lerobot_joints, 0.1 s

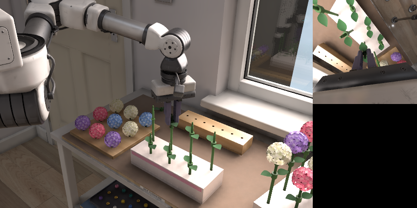R joints -64 105 93 125 79 80 -132, 629 8 924, -1 1 -100, -95 31 1, 13. Torso joints 639. Base. Camera 120 -595 1408, 53 70 -48, 80 -60 0
{"j1.pos": -63.9, "j2.pos": 104.5, "j3.pos": 92.9, "j4.pos": 125.5, "j5.pos": 79.4, "j6.pos": 79.9, "j7.pos": -132.3, "grip.pos": 12, "t1.pos": 639.3, "forward.pos": 0.0, "left.pos": 0.0, "turn_left.pos": 0.0}

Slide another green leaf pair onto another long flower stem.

{"j1.pos": -63.7, "j2.pos": 103.7, "j3.pos": 94.6, "j4.pos": 126.0, "j5.pos": 81.6, "j6.pos": 78.6, "j7.pos": -133.0, "grip.pos": 22, "t1.pos": 639.4, "forward.pos": 0.0, "left.pos": 0.0, "turn_left.pos": 0.0}
